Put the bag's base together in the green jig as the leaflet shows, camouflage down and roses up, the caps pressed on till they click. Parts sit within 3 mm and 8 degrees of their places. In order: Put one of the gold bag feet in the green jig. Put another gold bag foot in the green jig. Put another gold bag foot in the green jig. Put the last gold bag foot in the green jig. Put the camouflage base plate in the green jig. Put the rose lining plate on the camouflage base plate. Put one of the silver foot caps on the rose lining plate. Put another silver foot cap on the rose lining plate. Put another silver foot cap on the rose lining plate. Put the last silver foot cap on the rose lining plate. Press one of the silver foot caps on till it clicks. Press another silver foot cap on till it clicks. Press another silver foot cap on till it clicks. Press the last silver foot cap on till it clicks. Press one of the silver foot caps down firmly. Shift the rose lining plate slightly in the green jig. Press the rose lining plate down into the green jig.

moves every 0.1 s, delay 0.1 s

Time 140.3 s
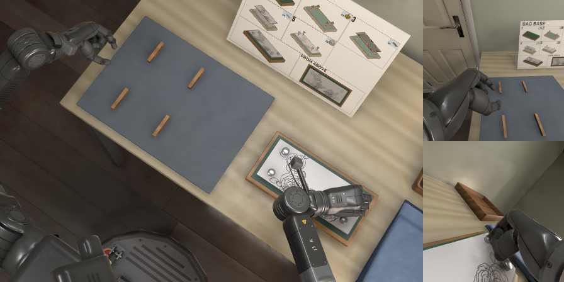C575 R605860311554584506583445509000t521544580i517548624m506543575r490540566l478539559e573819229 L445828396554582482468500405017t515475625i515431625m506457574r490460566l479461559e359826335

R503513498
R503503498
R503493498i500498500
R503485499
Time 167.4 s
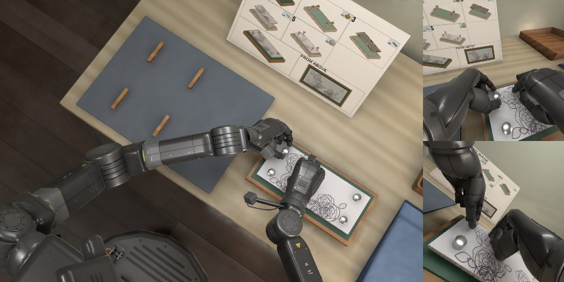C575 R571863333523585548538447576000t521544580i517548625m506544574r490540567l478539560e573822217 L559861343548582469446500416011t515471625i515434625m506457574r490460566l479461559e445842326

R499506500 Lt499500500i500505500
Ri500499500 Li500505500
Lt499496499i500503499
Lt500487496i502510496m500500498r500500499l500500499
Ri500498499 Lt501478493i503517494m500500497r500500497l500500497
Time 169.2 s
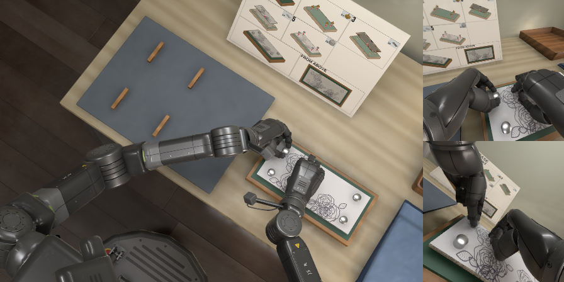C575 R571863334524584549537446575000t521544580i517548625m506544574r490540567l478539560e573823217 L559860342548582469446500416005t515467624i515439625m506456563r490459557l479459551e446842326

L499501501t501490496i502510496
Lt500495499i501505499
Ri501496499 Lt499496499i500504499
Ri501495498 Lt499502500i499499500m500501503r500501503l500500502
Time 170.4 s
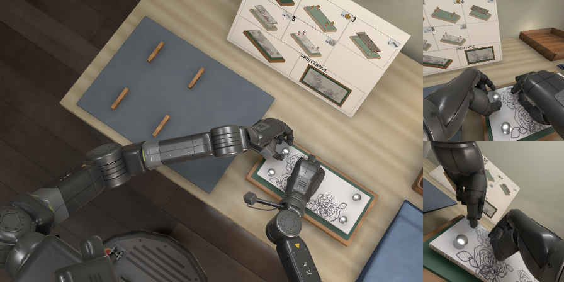C575 R571863334524584549537446575000t521544580i517548625m506544574r490540567l478539560e573823217 L558860343548582469446500416017t515476624i515431625m507457573r490459564l478460558e446842326

R499505499 L499504500
L499504500l501500501
L499503500
Ri501495498
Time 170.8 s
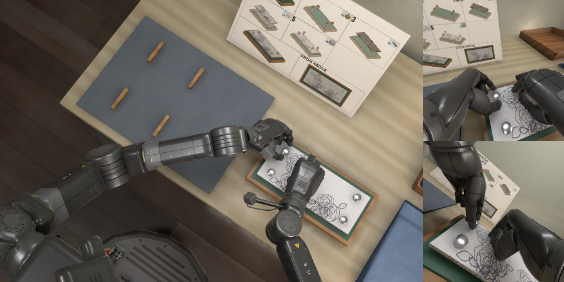C575 R571863334524584549537446575000t521544580i517549625m506544574r490540567l478539560e573823217 L558862343548582469446500416017t515475624i515431625m507457574r490459566l478460559e445843326

Ll500501501
Lt499496500i500504500
Ri501496499
Li500504500
Ri501495498 Lt499496500i500504500
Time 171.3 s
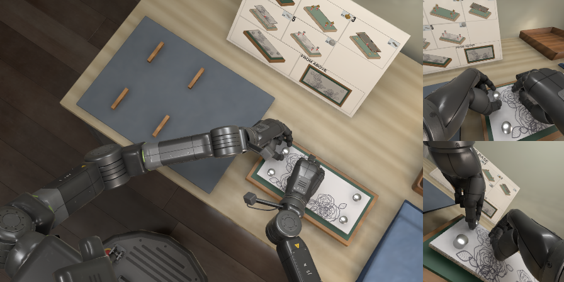C575 R571863334524584549537446575000t521544580i517549625m506544574r490540567l478539560e573823217 L558862342548582469446500416014t516474624i515433625m507457574r490459566l479461560e445843326

Ri501494498 Lt499496500i500504500
Lt499496500i500504500
Ri501493497 Lt499495500i500505500
Lt499497500i499500500
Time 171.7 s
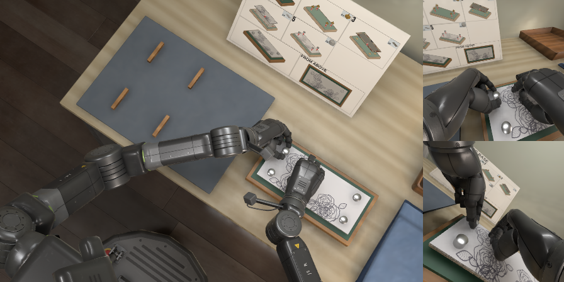C575 R571863333524584549537446575000t521544580i517549625m506544574r490540567l478539560e573823217 L558862342548582469446500416009t516470625i515437626m507457574r490459566l479461560e445843326

Lt500489497i502511497m500500499r500500499l500499499
Ri501493497 Lt501476491i504523491m500500497r500500497l501500497
Ri501492497 Lt503466484i507533483
Lm500500497r500500497l501499497
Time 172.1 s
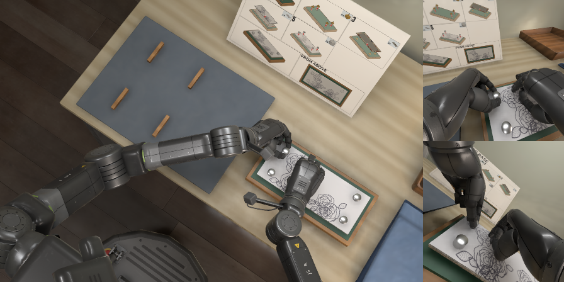C575 R571863334524584549537446575000t521544580i517549625m506544574r490540567l478539560e573823217 L558862342548582469446500416006t516468625i516439626m507457573r490459565l478461559e445843326

Ri501492497 Lt504466484i507534483m500500497r500500497l501499497
Li507533483m500500497
Lt503466484m500500497r500500497l500500498
Ri501492497
Lm500500497r500499497l500500498
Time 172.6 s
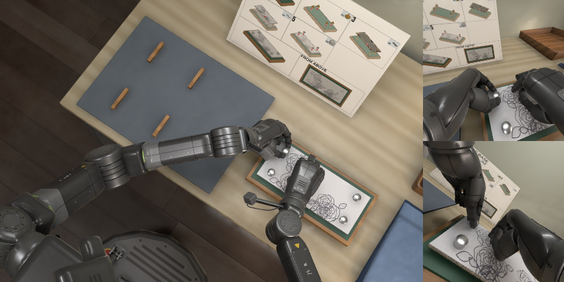C575 R571863334524584549537446575000t521544580i517548625m506544574r490540567l478539560e573823217 L558862342548582469446500416005t516467624i515439625m507456568r490459560l479460554e445843326

hold
Ri501493497 Lm500500497r500499497l500499498
hold
hold
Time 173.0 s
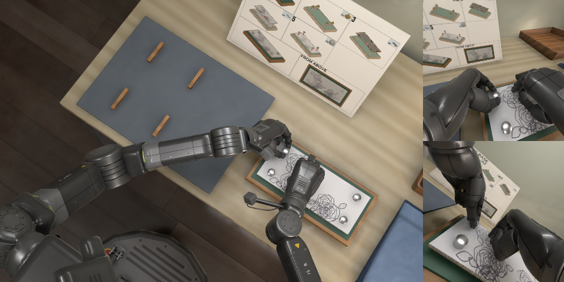C575 R571863334524584549537446575000t521544580i517548624m506544574r490540567l478539560e573823217 L558862342548582469446500416005t516467624i515439625m507456565r490459557l479460552e445843326

Ri501492497 L499499501m500499498r500499499l500499499
L499498501
L499496501
Ri501493497 L499495500t503473489i505527488r499499499
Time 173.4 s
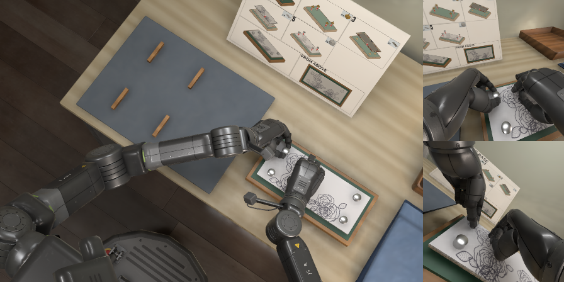C575 R571863334524584549537446575000t521544580i517547624m506544574r490540567l478539560e573823217 L558862342548582469446500416005t516467624i515439625m507455563r490458556l478458551e446843326

Ri501494497
L499495500t504469486i506530485
Lt504466484i506533483
Ri500496498
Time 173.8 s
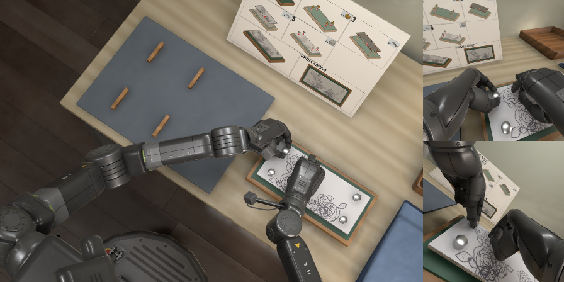C575 R571863334524584549537446575000t521544580i517548624m506544574r490540567l478539560e573823217 L559861342548582469446500416005t515467624i516439625m507455563r489457556l478458551e446843326

Lt505466484
Ri501495498 L499498501
Ri502490496 L499501501t504474490i505526489
Ri501494498 Lt501491497i501509497
Ri502488495 Lt500501500i501499500
Ri501490496 Li500498500
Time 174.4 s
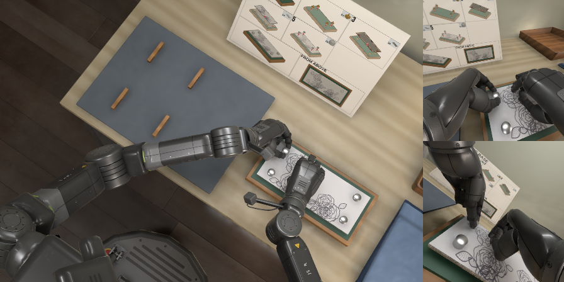C575 R571863334524584549537446575000t521544580i517548624m506544574r490540567l478539560e573823217 L559862342548582469446500416006t515468624i515439625m507455563r489457556l478458551e446843326

Ri502489495 Lt500501500i500498500
Ri502489495 Lt500501500i500498500
Ri502488495 Lt500505499i500495500m500500502r500501501l500501501
Ri502489495 Lt500506499i500495500r500501502
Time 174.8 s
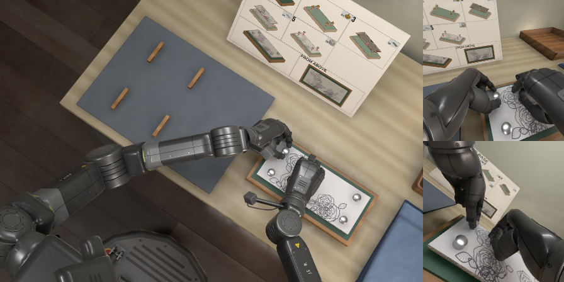C575 R571863334524584549537446575000t521544580i517547624m506544574r490540567l478539560e573823217 L559862343548582469446500416011t516471625i516436625m507455563r489457556l478458551e446843326

Ri502488495 Lt499506500m500502507r500502506l501502505
Ri501487494 Lt499502500m499502508r500501504l501501504
R498504498i502487494 L498498500m499501507l501502504
R499494498i502490495 L496489501t500499500m499499505r501502503l501501503
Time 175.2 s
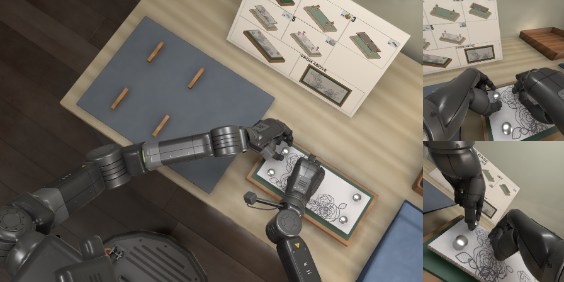C575 R571863334524584549537446575000t521544580i518545624m506544574r490540567l478539560e573823217 L558862343548582469446500416017t515476624i516432625m506457570r490459561l478460555e446843326

R499483497e506487499 L492477503m500500502r501502503
R501472494i501494497e507482495 L483471508i499500500m500499502r500501503
R504467488i499506503e507480488 L472470514l500500502
R511472477i498509504e506479474 L463470519r500499502e474495521
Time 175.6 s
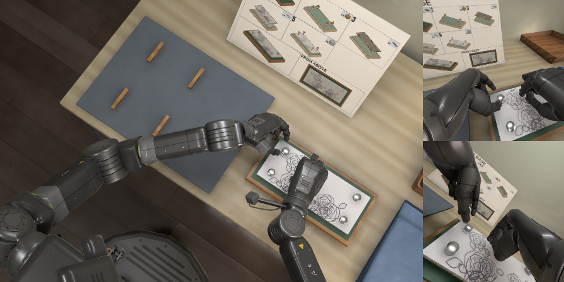C575 R572855332524585548538447576000t521544580i519537620m506544574r490540567l478539560e574818216 L554853345548582469446500416017t515475624i515431625m506457573r490461564l479461558e444842329

R518479465e504478462 L458471521e468492526
R522485458i499505502e501477454 L456472522500501500500e466490525
R522489455e497476453 L458473521e468491521
R522490455 L465477518
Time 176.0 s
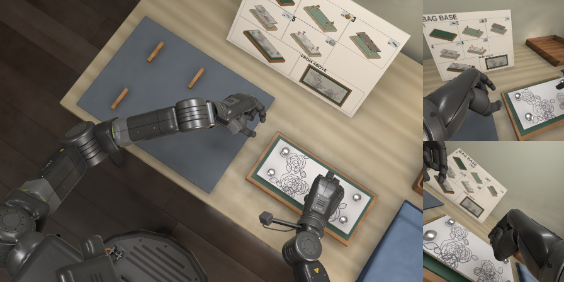C575 R580847317524585548538447576000t521544580i517546624m506544574r490540567l478539560e576809202 L537841354548582469446501416017t515475624i515431626m506456574r491460566l479461559e431839338

R523490455i500501500 L473483514
R523490456 L485491507
R523490456
R523490456
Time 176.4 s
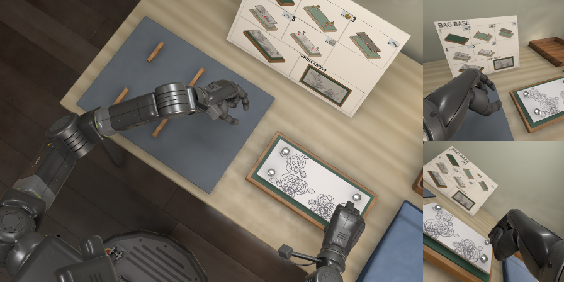C575 R590843298524585548538447576000t521544580i517547624m506544574r490540567l478539560e572798182 L527836359548582469445500416017t515475624i515431626m506456574r491460566l479461559e423837343

R523489455
R523489455
R522490457
R518492465 L499499500
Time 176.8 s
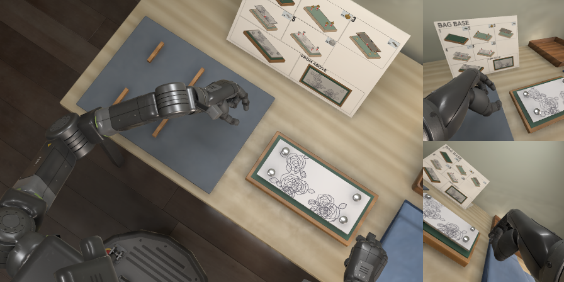C575 R600839279524584548538446575000t521544580i517548624m506544574r490540567l478539560e564787167 L528836359548582469445500416017t515475624i515431626m506456574r491460566l479461559e423837343

R513494475
R507497487
hold
R499499500
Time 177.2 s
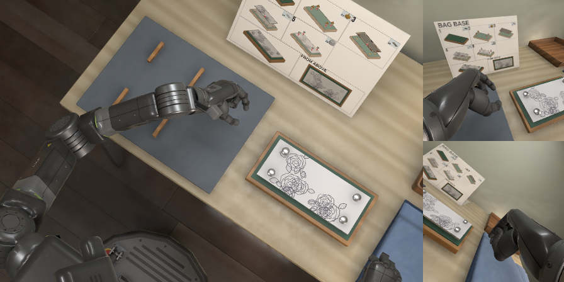C575 R605838270523584548538446575000t521544580i517548624m506544574r490540567l478539560e559783161 L528835359548582469445500416017t515475624i515431626m506456574r491460566l479461559e423837343

hold
hold
hold
hold
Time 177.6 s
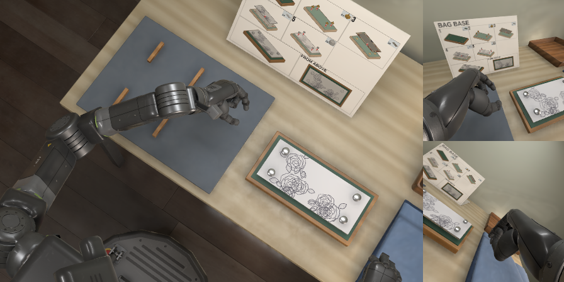C575 R605838270523584548538447575000t521544580i517548624m506544574r490540567l478539560e559783160 L528836359548582469445500416017t515475624i515431626m506456574r491460566l479461559e423837343

hold
hold
hold
hold
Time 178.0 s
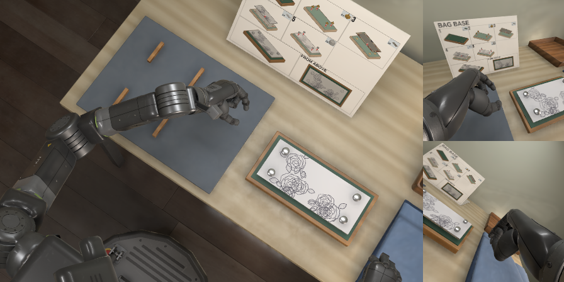C575 R605838270523584548538447575000t521544580i517548624m506544574r490540567l478539560e559783160 L528836359548582469445500416017t515475624i515431626m506456574r491460566l479461559e423837343

done
